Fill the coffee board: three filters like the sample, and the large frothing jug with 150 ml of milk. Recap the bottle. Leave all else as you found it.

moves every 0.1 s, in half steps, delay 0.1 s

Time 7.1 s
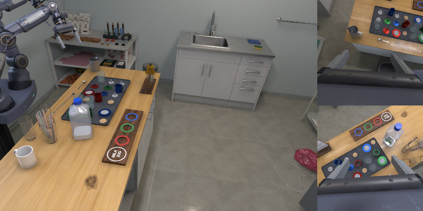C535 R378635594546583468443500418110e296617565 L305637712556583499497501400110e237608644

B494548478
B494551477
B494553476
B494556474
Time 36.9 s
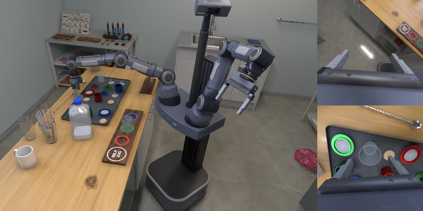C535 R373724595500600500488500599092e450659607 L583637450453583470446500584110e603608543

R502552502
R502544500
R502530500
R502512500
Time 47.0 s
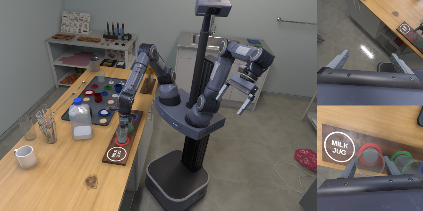C535 R461732507486599498483500598068e494629568 L583638449453583470446500584110e603608543

R502508502500500500516
hold
hold
hold
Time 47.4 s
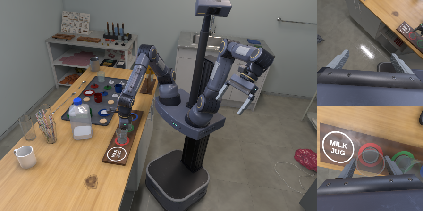C535 R461734507486599498483499599081e494629567 L583638450453583470446500584110e603608543

hold
hold
R500490502
R500474504
R500452504
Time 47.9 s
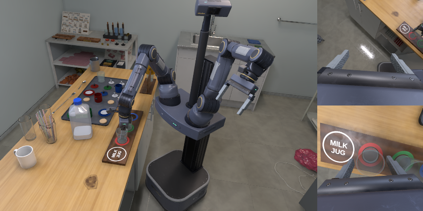C535 R461733507486599498483499598084e494629567 L583638449453583470446500584110e603608543

R499436506
R493440523498500500508
R482460552
R470484583500500498500
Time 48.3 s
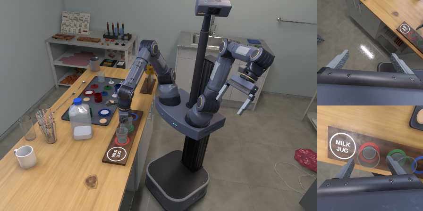C535 R460721510486599497483500598084e495625572 L583638449453583470446500584110e603608543

R464498600
R460500612500500496500
R458500616
R458500614502500498500
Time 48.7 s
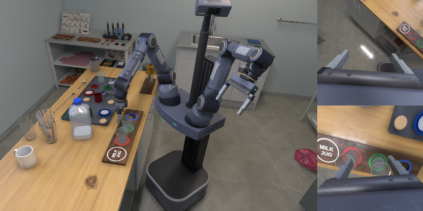C535 R454721527488599497483500598092e493619586 L583638449453583470447500584110e603608543

R461500610502500498500
R460500612
R460500614500502498500
R462502612500500496500
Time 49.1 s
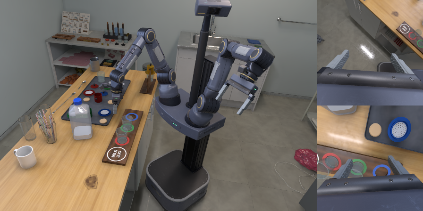C535 R444721553489599498483500598092e491616601 L583638450453583470447500584110e603608543

R460502614
R460500612
R460500612502500498500
R460500612
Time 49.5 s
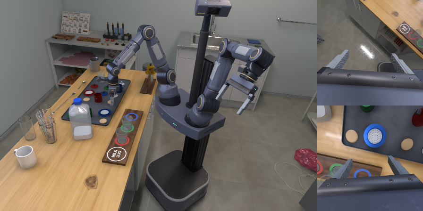C535 R436721576491600498482500598092e490615613 L583637450453583470447500584110e603608543

R460500612500500498500
R461500610500500498500
R460502614
R460500612502500498500
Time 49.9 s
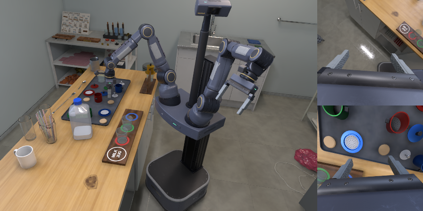C535 R427722599493600498482500598092e490615621 L583637450453583470447500584110e603608543

R460500612
R458500612500500498500
R461502610500500496500
R461502610
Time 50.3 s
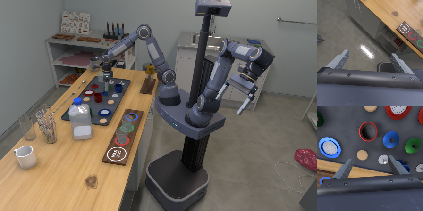C535 R419722622495600499482500598092e486618626 L583637450453583470447500584110e603608543

R460500612
R463500610500500498500
R463500610
R461502610502500498500
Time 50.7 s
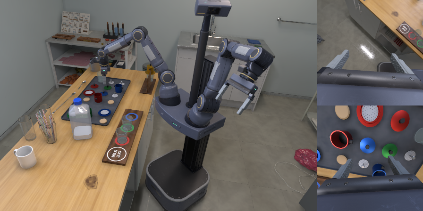C535 R410723645497600499482501598092e479623631 L583637450453583470447500584110e603608543

R460500612
R460500612500500498500
R461500608500500498500
R461502610
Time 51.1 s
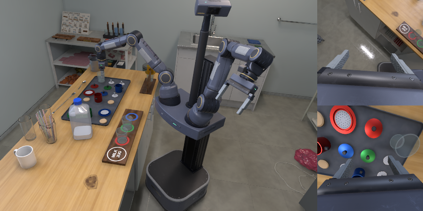C535 R402723668499600499482501598092e470633637 L583637450453583470447500584110e603608543

R461500608502500498500
R469498591
R476498566
R485498541
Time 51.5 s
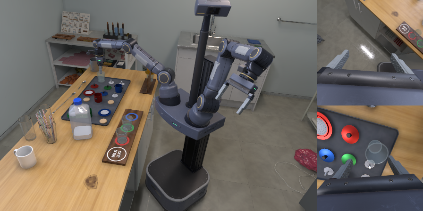C535 R394723689501600500482500598092e461651647 L583637450453583470447500584110e603608543

hold
hold
hold
R502496500
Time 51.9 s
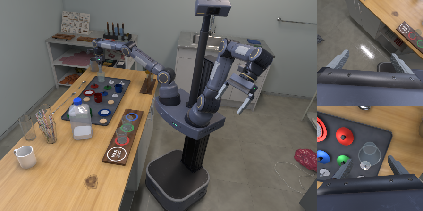C535 R393724692500600500482500598092e459657651 L583637450453583470446501584110e603608543

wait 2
R502512498
R502528498
R502544498
R502552498
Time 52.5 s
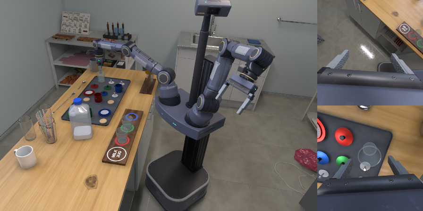C535 R393726692500600500482500598092e459658651 L583637450453583470446501584110e603608543

R502544498
R502528498
R502510500
hold
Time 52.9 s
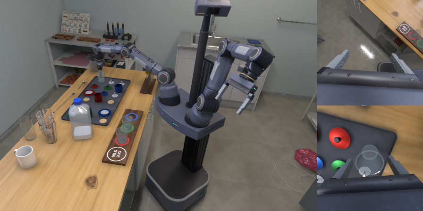C535 R393735692500600500482500598092e458660651 L583637450453583470446501584110e603608543

R502498500
R502498498500500500474
hold
hold
hold
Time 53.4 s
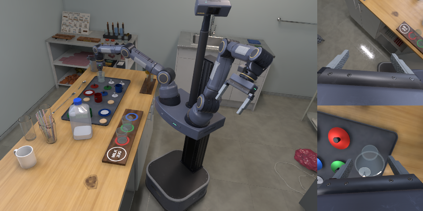C535 R393736692500600500482500598090e458661651 L583637450453583470446501584110e603608543

hold
hold
R502494500
R502480500
R502458500
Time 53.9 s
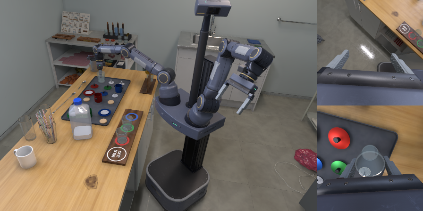C535 R393736692500600500482500598069e458661651 L583637450453583470446501584110e603608543

R504426497
R507402491
R522410468
R537438444
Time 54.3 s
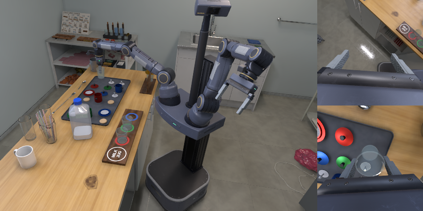C535 R393723691500600500482500598069e460656650 L583637450453583470446501584110e603608543

R552470418500498500500
R561492407
R567502397500498500500
R566504399
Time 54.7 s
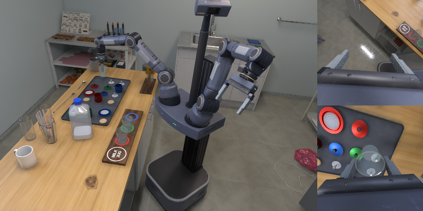C535 R402716676500600501481499598069e469636641 L583637450453583470446501584110e603608543

R564506399498498498500
R564506399498498498500
R564506401
R564504401500498500500
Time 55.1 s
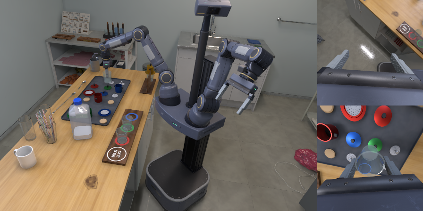C535 R415717655500600500480500598069e482622634 L583637450453583470446501584110e603608543

R566504399
R567504397498498500500
R564506399498498498500
R564506399
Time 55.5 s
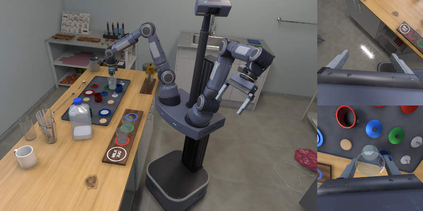C535 R428718635499600500479499598069e493615632 L583637450453583470446501584110e603608543

R562506401500498500500
R562504403500498500500
R562504401
R564506399498498500500
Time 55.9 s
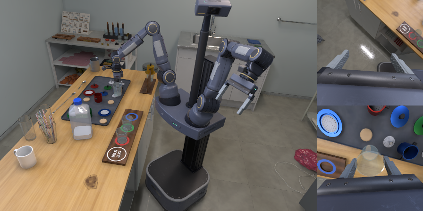C535 R441720614499600501478499597069e500613632 L583637450453583470446501584110e603608543

R564506399498496500500
R564506401
R564506399
R564506399
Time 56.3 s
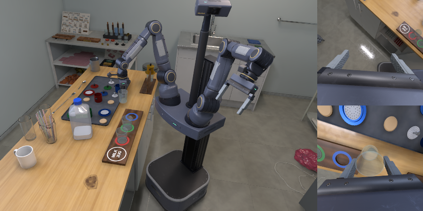C535 R454721593499600500476500597069e501612630 L583637450453583470446501584110e603608543

R562506401500498500500
R559504406
R546504431
R532502453
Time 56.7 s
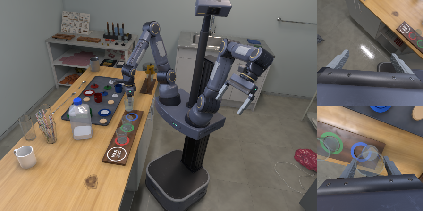C535 R467723573499600501475499597069e497612622 L583637450453583470446500584110e603608543

R515500478498498498500
hold
hold
hold
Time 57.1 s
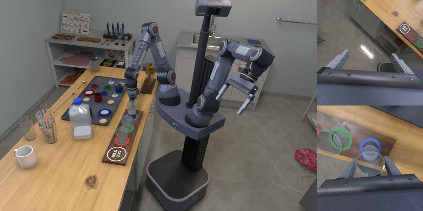C535 R471723566500600500474500596069e496612619 L583637450453583470446500584110e603608543

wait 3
R500500502
hold
hold
R500498502
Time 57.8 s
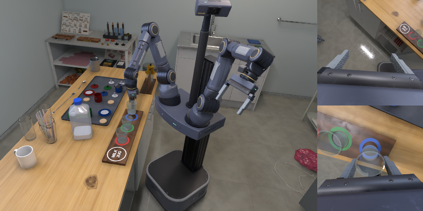C535 R470724567500600500474500596069e496612619 L583637450453583470446500584110e603608543

hold
R502504502
R502514502
R502526502
R502536500
R502536500
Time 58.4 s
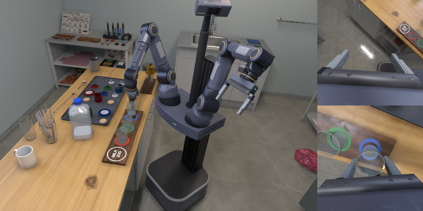C535 R470726567500600500474500597069e494613617 L583637450453583470446500584110e603608543

R502528502
R500518502
R502514502
R500510502500500502515
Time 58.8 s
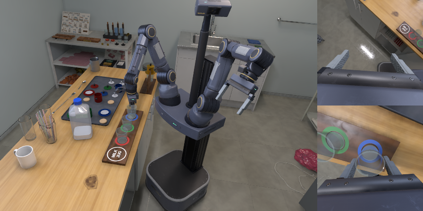C535 R471732567500600500474500597069e491614613 L583637450453583470446500584110e603608543

hold
R502500500
hold
hold
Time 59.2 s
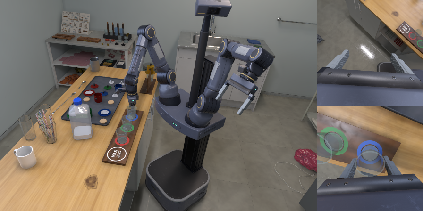C535 R470734567500600500474500597075e490615612 L583637450453583470446500584110e603608543

hold
R502490502
R502476502
R500456502
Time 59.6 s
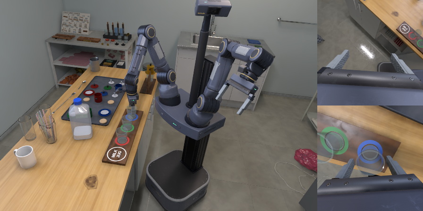C535 R471733567500600500474500597084e491615612 L583637450453583470446500584110e603608543

R498440502
R485444504500498500521
R465470510500496500500
R438500515500492500500
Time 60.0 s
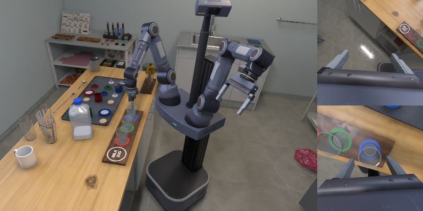C535 R469723567499600500473500596084e496612619 L583637450453583470446500584110e603608543

R413520520500490500500
R399528522500488500500
R396530524500488500500
R394530524500486500500
